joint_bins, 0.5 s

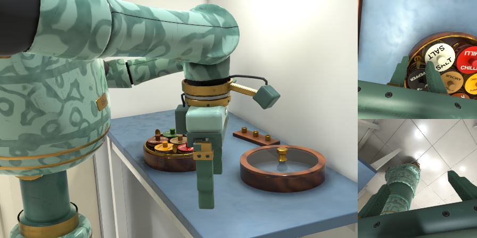R joints 80 59 -97 114 -130 92 -151, 386 -277 224, 0 0 -100, 0 -100 0, 110. L joints -8 19 22 103 67 -120 -14, 299 433 69, 8 -6 -99, -64 -77 -1, 33. Torso joints 519. Base. Camera 478 -1023 550, -17 94 -29, 99 16 -5

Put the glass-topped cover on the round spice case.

128 128 128 128 128 128 128 255 165 123 100 128 139 81 179 76 128 128 128 128
